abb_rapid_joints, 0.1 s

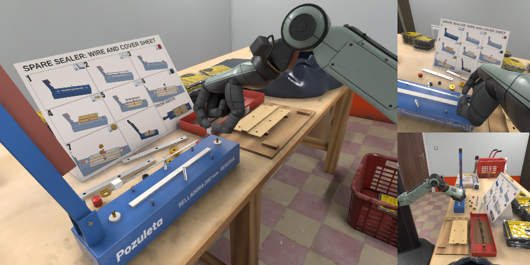R joints -66 6 116 14 -78 21, 211 529 99, -35 26 -90, 55 83 3, 0, tips 22 41 129, 25 67 131, 8 54 76, -14 52 67. Torso joints 632. Base. Camera -239 406 352, 83 28 -48, 27 -96 -9
MoveAbsJ [-66.1,5.9,116.0,14.2,-78.2,20.5], vmax, fine, tool0;
g_MoveTo 0.0;
Set_thumb [22.4,41.4,128.8];
Set_index [25.3,67.1,130.8];
Set_middle [8.3,54.1,75.6];
Set_ring [-14.2,52.0,67.5];
Set_torso [631.9];
Set_base [0.0,0.0,0.0];

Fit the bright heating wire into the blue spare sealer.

MoveAbsJ [-66.0,5.8,115.7,14.5,-78.0,20.1], vmax, fine, tool0;
Set_thumb [24.2,52.4,123.7];
Set_index [26.4,57.2,124.9];
Set_middle [8.3,53.7,75.8];
Set_ring [-14.2,52.1,67.5];
Set_base [0.1,0.0,0.0];
